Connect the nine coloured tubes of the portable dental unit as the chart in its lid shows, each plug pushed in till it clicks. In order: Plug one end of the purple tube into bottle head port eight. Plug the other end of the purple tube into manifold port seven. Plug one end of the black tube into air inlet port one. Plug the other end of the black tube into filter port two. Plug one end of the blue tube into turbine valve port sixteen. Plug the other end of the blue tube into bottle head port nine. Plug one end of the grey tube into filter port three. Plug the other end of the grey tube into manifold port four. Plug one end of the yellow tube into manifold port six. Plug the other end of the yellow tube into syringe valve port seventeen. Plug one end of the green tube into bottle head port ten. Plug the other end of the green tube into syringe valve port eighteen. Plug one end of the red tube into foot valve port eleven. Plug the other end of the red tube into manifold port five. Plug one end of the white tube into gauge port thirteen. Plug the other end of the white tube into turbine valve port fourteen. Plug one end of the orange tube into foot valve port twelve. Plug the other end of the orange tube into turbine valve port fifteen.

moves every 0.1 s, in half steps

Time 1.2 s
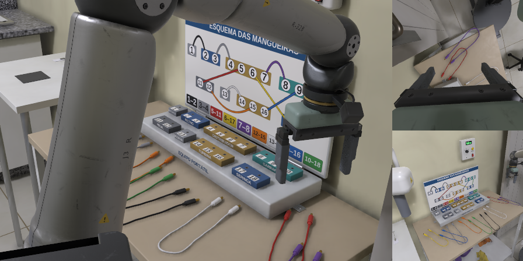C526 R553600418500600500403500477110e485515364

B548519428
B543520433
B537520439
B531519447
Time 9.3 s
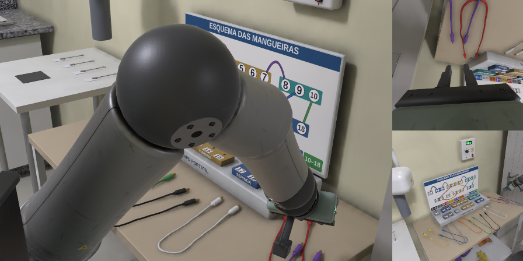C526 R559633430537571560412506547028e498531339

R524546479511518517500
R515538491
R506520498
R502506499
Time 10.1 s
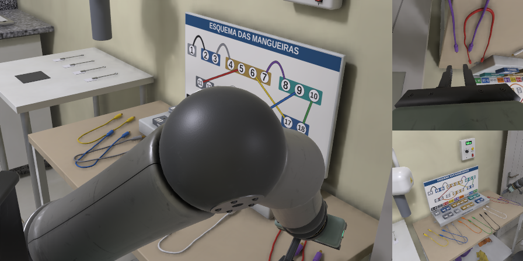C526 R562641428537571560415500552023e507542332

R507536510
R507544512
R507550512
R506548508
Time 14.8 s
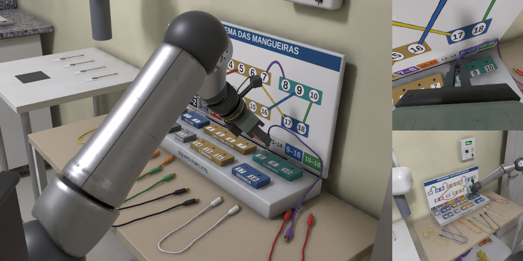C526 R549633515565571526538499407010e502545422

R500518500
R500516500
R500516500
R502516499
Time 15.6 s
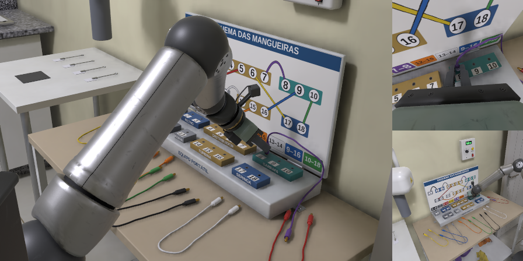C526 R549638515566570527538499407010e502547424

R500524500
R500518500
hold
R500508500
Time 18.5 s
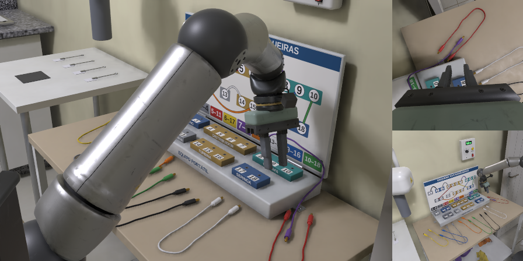C526 R548628470509594468405498468027e507542411

R523518435475582507500
R520522434471580502500
R515528438469572499500
R513534445469560496500e530544512
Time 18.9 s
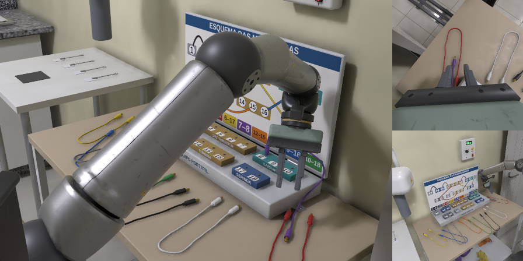C526 R552633458486587452402495520027e514551415

R511538459478540497500e526538505
R508538474489518499500
R500528487497506500500
R499512496
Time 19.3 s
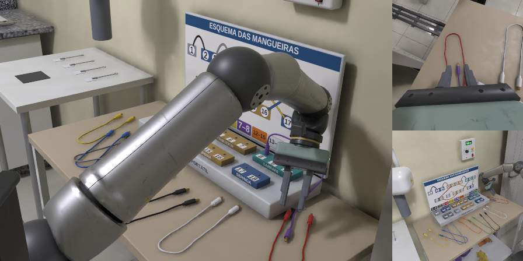C526 R553640451477581447408500540027e518556415

hold
hold
R501510502500498500491
R501524502
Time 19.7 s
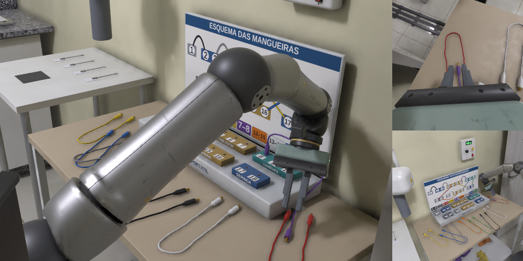C526 R553642451477581447408500539018e518557416

R501536502502500499500
R500542500
R500546500
R500546500
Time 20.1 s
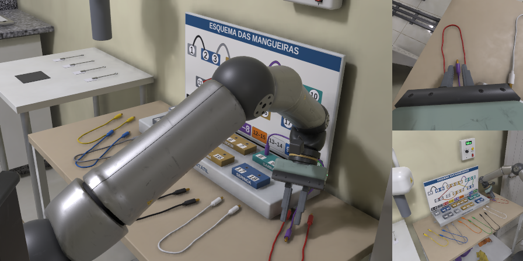C526 R554652451478582447408500539018e520561417

R500536497
R500524497
R500512500
hold
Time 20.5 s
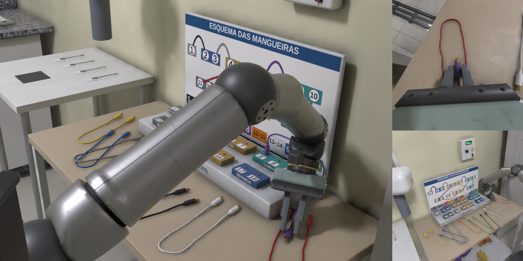C526 R554656451478582447408500539018e521563418

hold
R500500500500500500481
hold
hold
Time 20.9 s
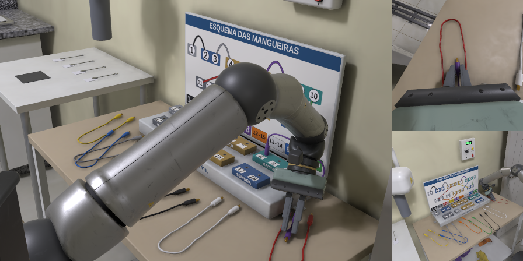C526 R554656451478582447408500539011e521563418

hold
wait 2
R500484500
R500466503
R498450507
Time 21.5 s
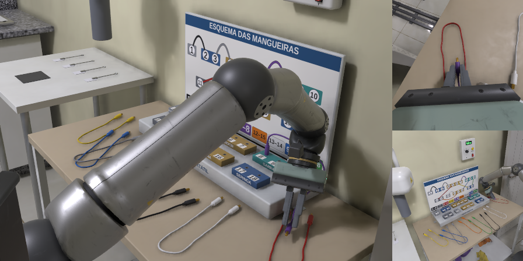C526 R553651451478582447408500539010e520561418

R497440512500500497500e488474491
R495428524504502489500
R491422537510506477500
R482422559517512459500
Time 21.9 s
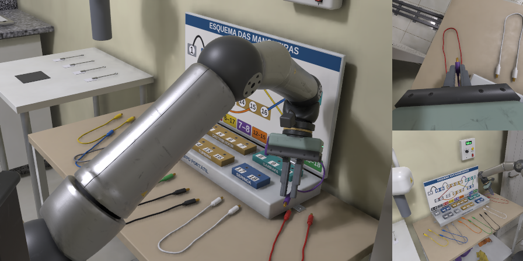C526 R552635458488587453410510542010e514552416

R477428575526516445500
R471438590533518442500
R464448598538520441500
R460460602542522443500e424452503
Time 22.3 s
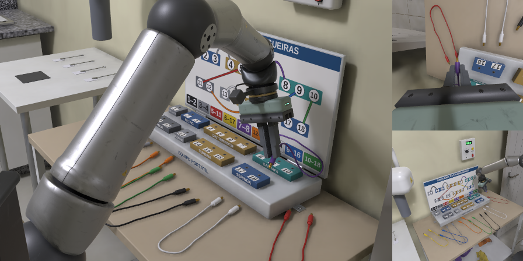C526 R545622479524594475428534561010e496537416

R456470604545520447500
R462480608551518451500
R467486611555518453500
R481492613556516457500
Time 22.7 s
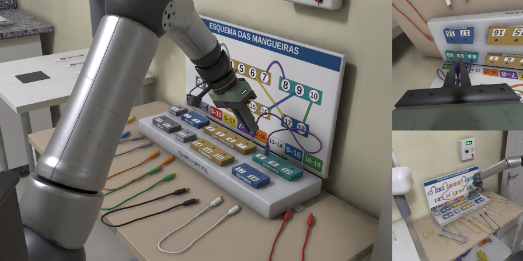C526 R537618503556583505451528583010e481531420

R492500614557514459500
R500512606554512466500e463528556
R503522593549506472500
R508538570534502482500
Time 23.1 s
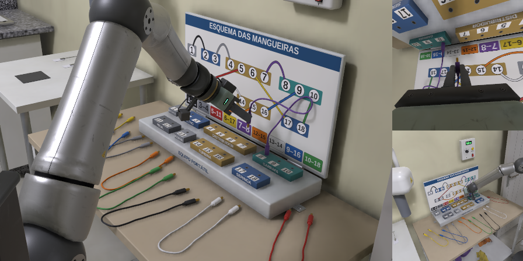C526 R537621525574562528462504592010e472537432

R505548546517502489500
R507548525508502494500
R504540512503500498500
R502522503
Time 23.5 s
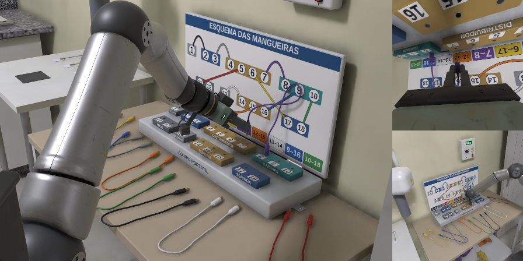C526 R537630530576557531463500593010e471544441

hold
hold
hold
R500512500502500493500
R500524497503498488500
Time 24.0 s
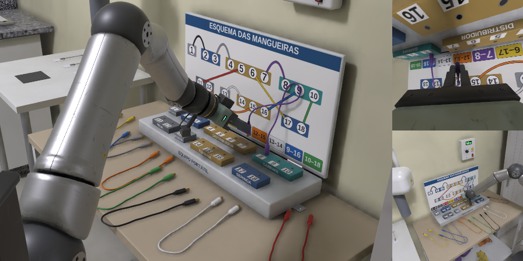C526 R538631530577556531463500593010e470545442

R499526498501498489500
R500518497
R500516500
R500516500
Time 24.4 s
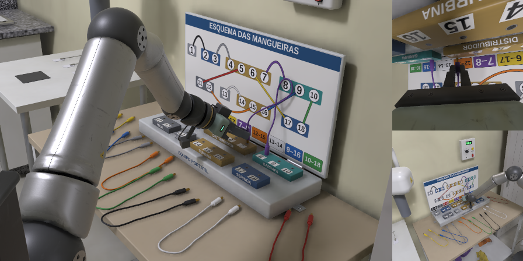C526 R537636529580551532462501592010e468548445

R500516500
R500516500
R500520500
R500520500
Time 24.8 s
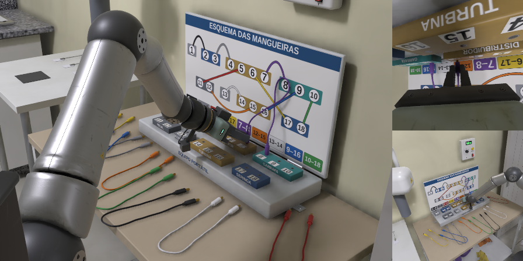C526 R537638529580550532462501592010e468549446

R500524500
R499526498
hold
R499516498
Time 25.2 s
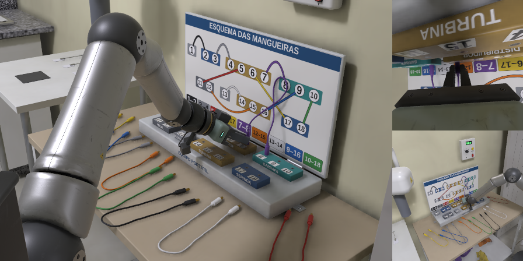C526 R538639530580549533462501592010e468551447

R499510498
R499502498
R499500498
hold
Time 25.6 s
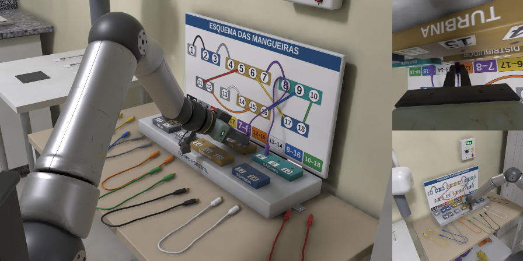C526 R538639530580551532462501592010e468550446

hold
R499500498498500501513
hold
hold
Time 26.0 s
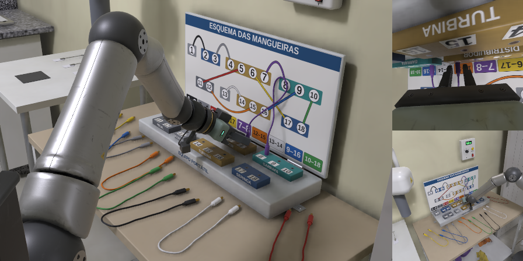C526 R537639529579552532462501592023e468550446

hold
R496494498500502500504
R485482494
R473470488
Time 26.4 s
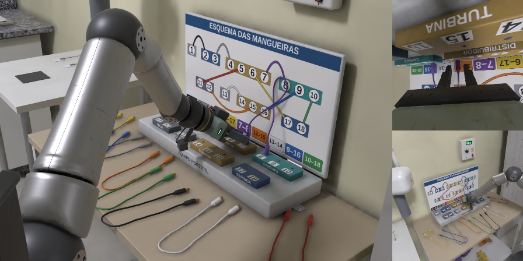C526 R535637528579552531462502593027e468548445

R464460480
R455458464498498507500
R445462449492498516500
R438472429488496524500e501434426
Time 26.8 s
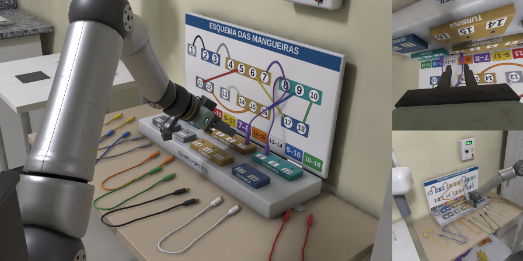C526 R526629521576557531461501592027e464537436

R433488413486496531500
R433500400484496535500
R432508398484494535500
R434514402484494535500
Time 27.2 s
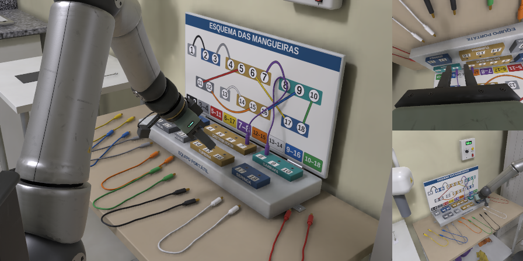C526 R511628500559576527457501590027e464524417

R438518409484494532500
R446524420486494528500
R456532433490496523500
R470538455492498516500
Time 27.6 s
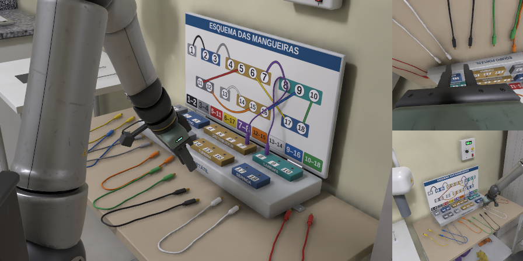C526 R498634481539590521453500588027e463519405

R485540474496500508500
R495530486
R496514495
hold
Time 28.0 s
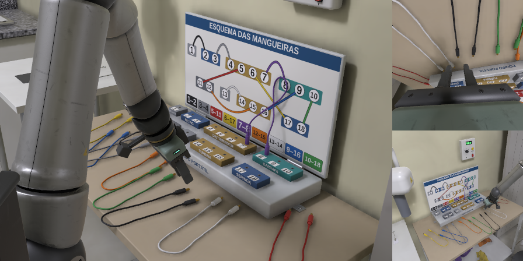C526 R497639479537591520453500588027e464519407

hold
hold
R504512502500500500495
R505526504
R506542505
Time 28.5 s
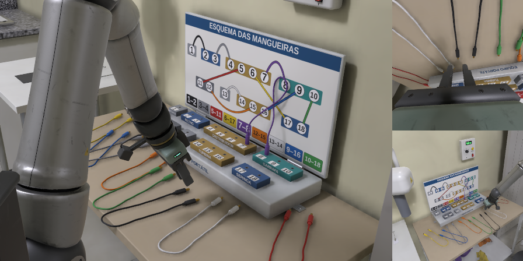C526 R498642479537591520453500588022e465520409

R506550505e516522538
R506554505e516524541
R507550502e506524541
R501540502e498518534
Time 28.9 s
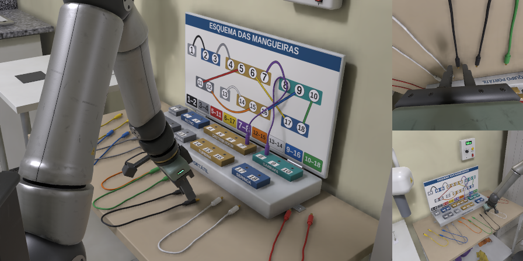C526 R499653480537591520453500588022e467525418

R500530500e498514524
R500516500e500508513
R500504500498500501500e500502503
hold
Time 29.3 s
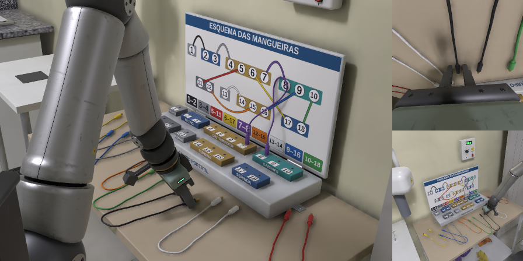C526 R499657480537591519453501588022e467527421

R500500500500500500477
hold
hold
hold
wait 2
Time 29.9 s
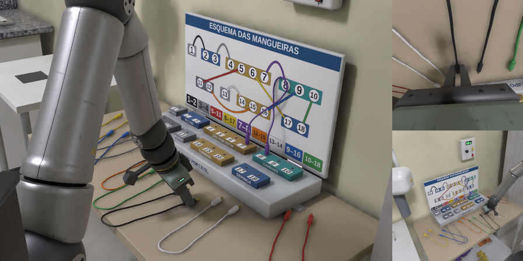C526 R499657480537591519453500588010e467527421

R501482502
R501462504
R500448510
R499440518500498500500
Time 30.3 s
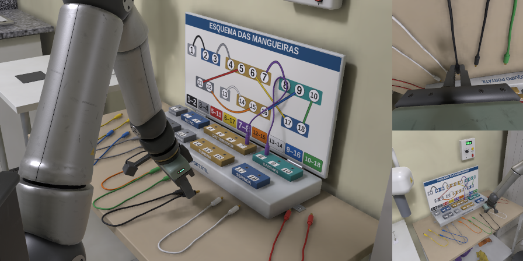C526 R499650481537591519453500588010e467524416

R498430534496484495500
R495426549494468489500
R493434563488446481500
R493444573484430472500
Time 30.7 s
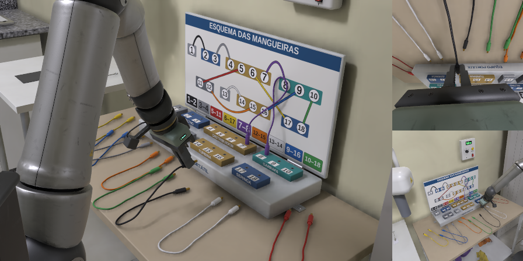C526 R498635491539589524433509573010e467522411

R492454582482424466500
R490460586479422463500e511512524
R493466586478424461500
R493472589477426460500
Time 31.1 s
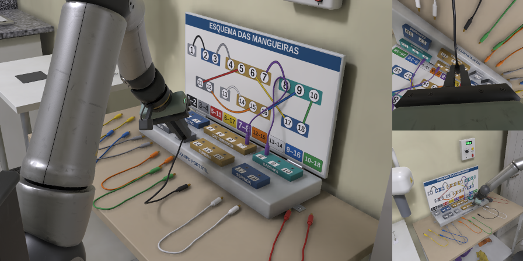C526 R497625510545582535411540521010e469524416

R488476590477426457500
R487478591476428455500
R488482590476432453500
R487486591475432451500
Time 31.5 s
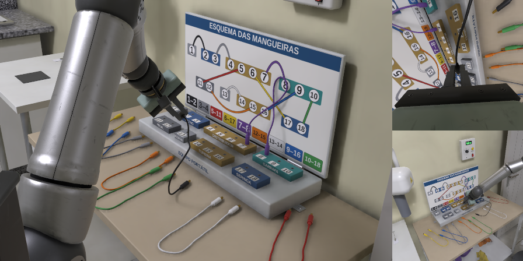C526 R494621530549574546433566466010e470531426

R489486591473434448500
R491490593473438445500
R491492593473438442500e497550552
R492494592472440441500e497552552
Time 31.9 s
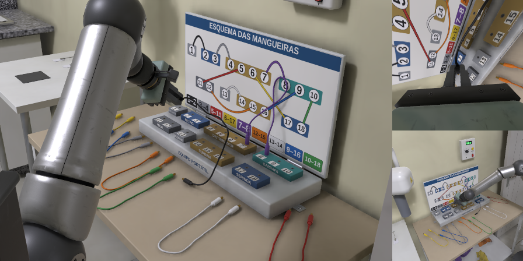C526 R491618551553564556489570430010e469541437

R495496592471444439500
R493498593470446438500
R496502594468448436500
R498504592470450435500
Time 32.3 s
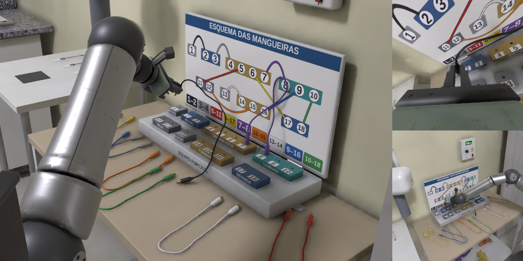C526 R490618572555553564549542423010e467555450

R499514591472456438500
R500522586476464445500
R501536570484476462500
R501544550494486479500
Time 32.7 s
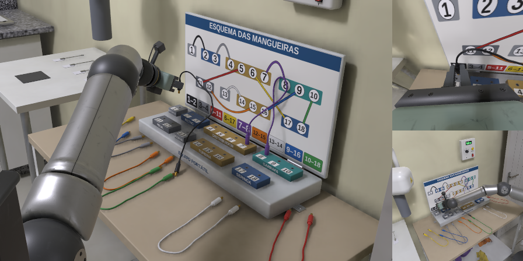C526 R490623590556544570577503436010e462575461

R500546530498494491500
R498540514
R499522506
hold
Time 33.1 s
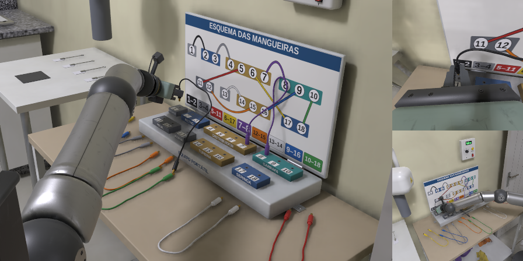C526 R490631594556542571579500438010e460585464

R502500499
hold
hold
hold
R500502500
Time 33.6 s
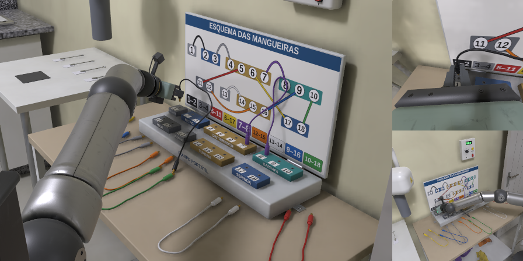C526 R490631594556542571579500438010e460585464

R500510500
R500520500502498499500
R500522500
R500518500
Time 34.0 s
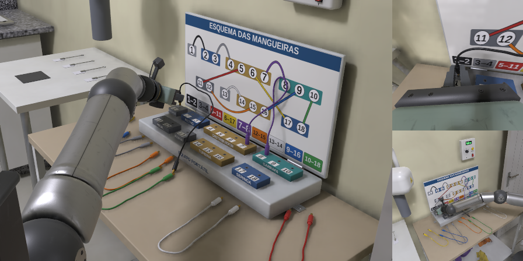C526 R491635594556542572579500439010e460586464

R498516501
R500516500
R500516500
R500518500
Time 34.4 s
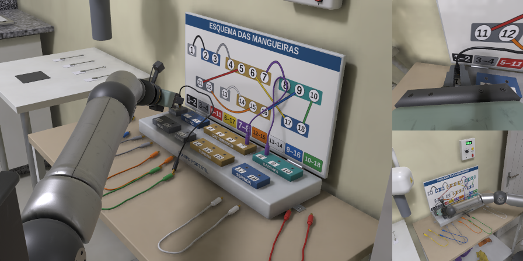C526 R490637594556541572579500439010e460588465

R500522500
R500526500
R499530498
R499534498
